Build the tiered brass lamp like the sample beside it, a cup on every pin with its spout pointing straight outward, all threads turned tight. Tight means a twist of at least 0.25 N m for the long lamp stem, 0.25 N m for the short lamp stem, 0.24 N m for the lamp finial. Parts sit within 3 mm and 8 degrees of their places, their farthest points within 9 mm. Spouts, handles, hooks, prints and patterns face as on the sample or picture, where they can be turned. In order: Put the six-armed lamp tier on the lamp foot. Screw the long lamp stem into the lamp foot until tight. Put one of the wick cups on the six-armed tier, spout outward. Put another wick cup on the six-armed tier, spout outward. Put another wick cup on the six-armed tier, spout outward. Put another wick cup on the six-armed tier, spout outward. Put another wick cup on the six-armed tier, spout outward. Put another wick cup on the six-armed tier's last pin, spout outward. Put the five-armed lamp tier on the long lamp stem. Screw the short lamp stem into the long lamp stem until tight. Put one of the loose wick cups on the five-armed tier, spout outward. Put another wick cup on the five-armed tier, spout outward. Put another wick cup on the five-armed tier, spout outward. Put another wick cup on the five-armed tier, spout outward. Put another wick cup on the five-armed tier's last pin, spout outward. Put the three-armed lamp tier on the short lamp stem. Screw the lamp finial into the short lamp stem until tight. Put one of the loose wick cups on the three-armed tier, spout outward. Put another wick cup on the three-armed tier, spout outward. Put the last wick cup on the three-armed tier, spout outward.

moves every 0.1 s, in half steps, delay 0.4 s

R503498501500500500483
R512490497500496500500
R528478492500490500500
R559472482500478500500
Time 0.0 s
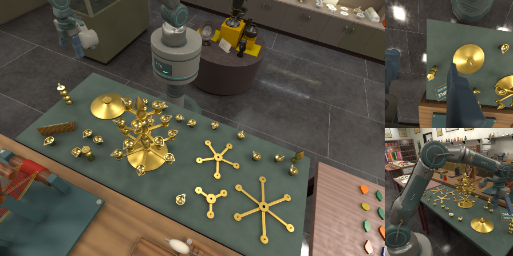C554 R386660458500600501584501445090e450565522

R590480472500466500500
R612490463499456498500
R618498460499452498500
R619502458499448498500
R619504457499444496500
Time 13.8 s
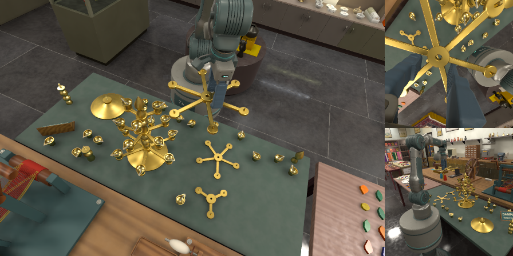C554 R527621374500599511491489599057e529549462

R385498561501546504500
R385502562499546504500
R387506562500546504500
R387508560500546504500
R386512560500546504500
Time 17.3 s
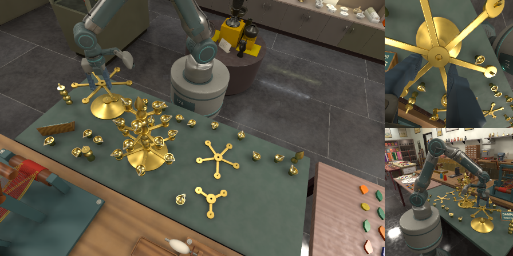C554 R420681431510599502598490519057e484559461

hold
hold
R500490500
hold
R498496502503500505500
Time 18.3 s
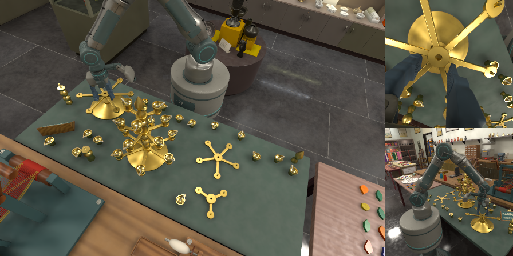C554 R419699432510599502598490516057e474566457

R502512500
R500514500
R500510500
R502506500
R502502500
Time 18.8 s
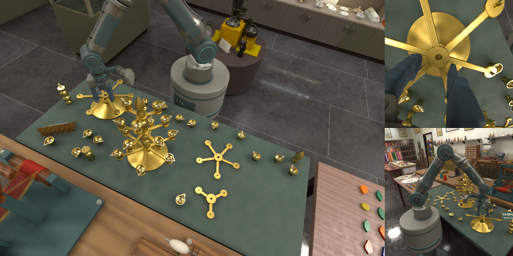C554 R419703432509600504598491515057e472568456

R502498500
hold
hold
R502500500500500500513
hold
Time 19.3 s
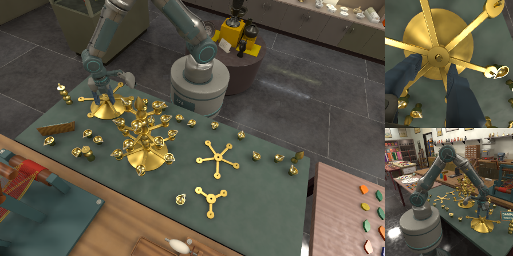C554 R418707432509600504598491515057e470570455

R506500499
R511500495
R510498497
hold
hold
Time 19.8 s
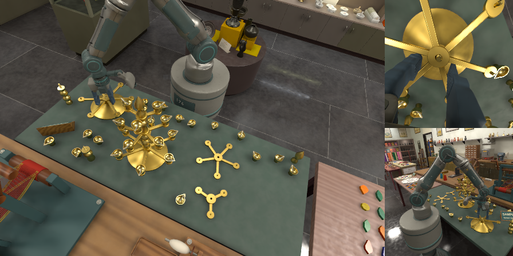C554 R418707432509600504598491515060e469570455

R504498501
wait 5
R504496501
hold
hold
hold
R502472502
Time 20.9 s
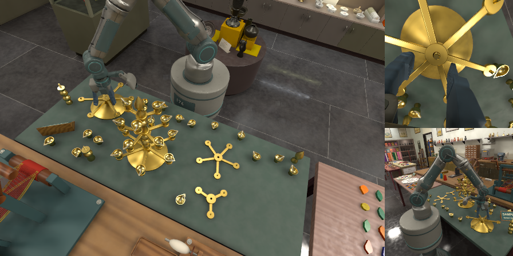C554 R420708431509600504598491515070e470570454

R500446502500500500479
R490428503
R473426504500502502500
R438428509499506504500
R407434513497508504500
R387446516497506506500
R381456517497506506500
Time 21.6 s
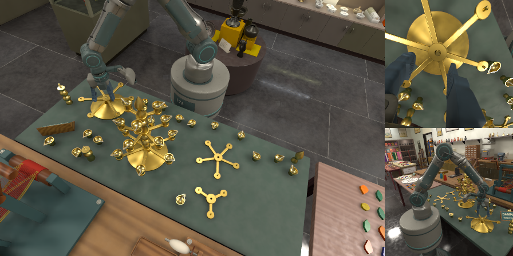C554 R419699431509600504598491515060e475566457

R380466518499506508500
R378474519499506508500
R382484518499504508500
R392494516498504506500
R423510513498502506500
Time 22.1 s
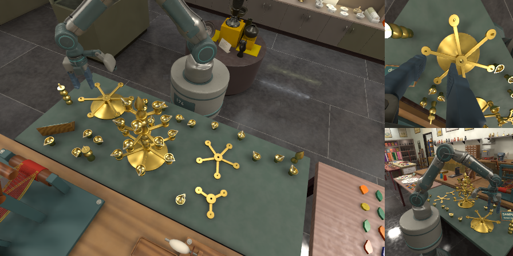C554 R395684434505600502599494510049e469569460

R455522507
R482518503
hold
R502498500500502502500
hold
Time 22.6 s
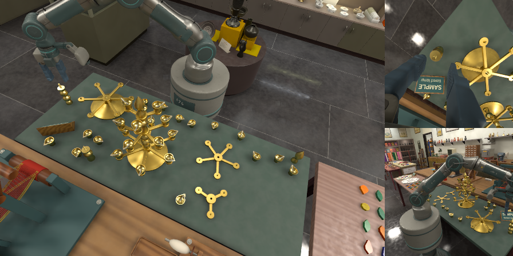C554 R367681439502600500600498506049e453584461

hold
R500510500
R496526500
R496544500
R500552500
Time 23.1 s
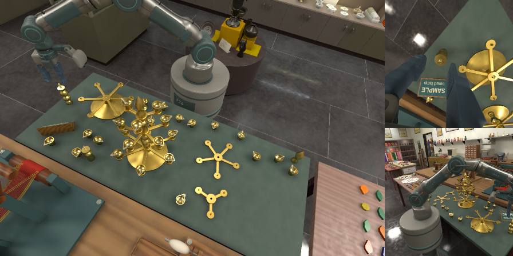C554 R364684439500600500600500505049e451586461

R504556500
R504556500
R502558500
R502554502500500500494
R500540502
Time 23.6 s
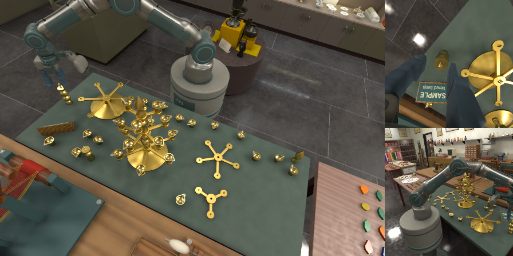C554 R363692439500600500600500505049e448590461

R498520500
R498504500500500502500
R500498500
hold
R502498500500500500460
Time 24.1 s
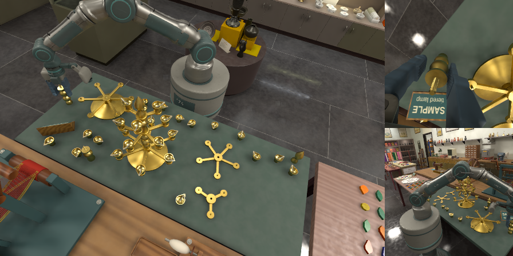C554 R363707439501600500600499505043e444596460

R502498500500500500460
R502498500500500500490
R502498500500500500490
R502498500500500500490
hold
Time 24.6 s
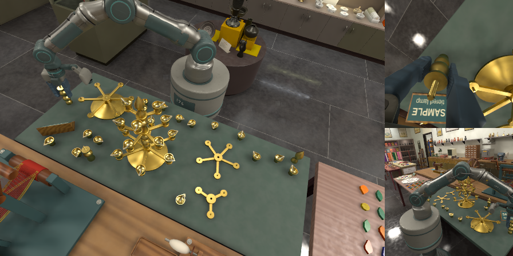C554 R362708439500600500600500505035e444597459

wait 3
R504476500500496500500
R510452501500488500500
R526420502500466502500
R550402503500444502500
R570404504500426502500
R582420506500418500500
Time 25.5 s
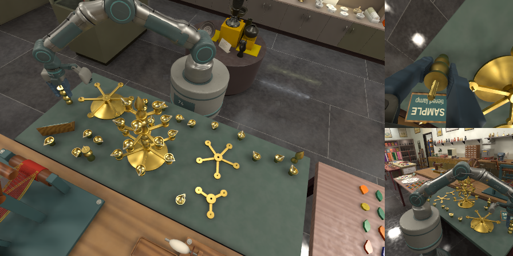C554 R363706439501600500600499508035e444597459

R589442508502414501500
R593456509502412501500
R599470507500412500500
R605478507500414500500
R603488505500422500500
